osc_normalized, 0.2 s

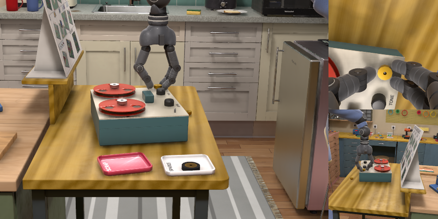R 679 -163 104, 0 0 -100, -89 -45 0, 23, tips 0 -23 176, 15 22 178, -15 22 178. Base. Camera 355 1443 512, 18 -94 -29, -98 -19 2

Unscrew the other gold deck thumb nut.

[0.002, -0.003, -0.001, 0.002, 0.001, -0.566, 0.70, 0.000, 0.000, 0.000, 0.000, 0.000, 0.000, 0.000, 0.000, 0.000, 0.000, 0.000, 0.000]
